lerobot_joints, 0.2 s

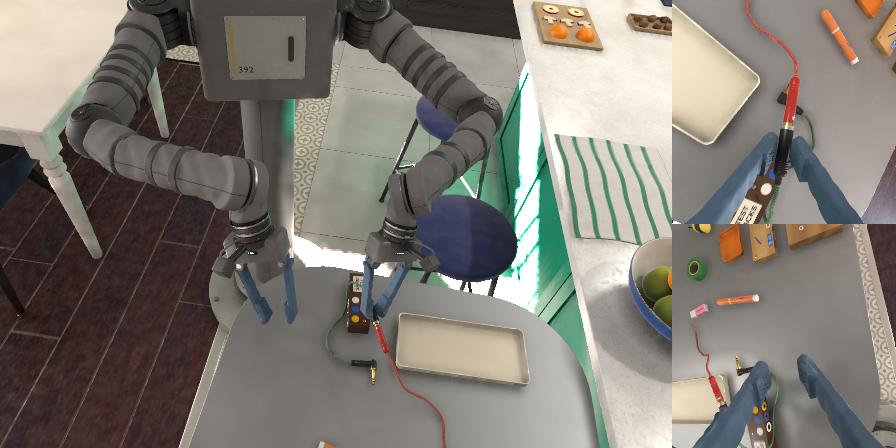R joints 84 18 -76 76 -140 92 49, 706 -17 170, 41 20 -89, -27 -91 -32, 32. L joints 72 41 -72 92 -137 82 41, 672 175 93, 42 -23 -88, 18 -93 33, 15. Camera 1157 -32 946, -63 14 -76, 14 99 7
{"right_j1.pos": 84.2, "right_j2.pos": 17.5, "right_j3.pos": -76.2, "right_j4.pos": 75.6, "right_j5.pos": -139.8, "right_j6.pos": 91.9, "right_j7.pos": 49.5, "right_grip.pos": 26, "left_j1.pos": 71.8, "left_j2.pos": 40.9, "left_j3.pos": -71.7, "left_j4.pos": 92.0, "left_j5.pos": -136.7, "left_j6.pos": 82.5, "left_j7.pos": 40.5, "left_grip.pos": 12}

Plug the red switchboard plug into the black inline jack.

{"right_j1.pos": 84.2, "right_j2.pos": 17.6, "right_j3.pos": -76.2, "right_j4.pos": 75.6, "right_j5.pos": -139.8, "right_j6.pos": 91.9, "right_j7.pos": 49.4, "right_grip.pos": 26, "left_j1.pos": 75.3, "left_j2.pos": 40.5, "left_j3.pos": -75.1, "left_j4.pos": 88.1, "left_j5.pos": -142.5, "left_j6.pos": 88.7, "left_j7.pos": 45.5, "left_grip.pos": 0}
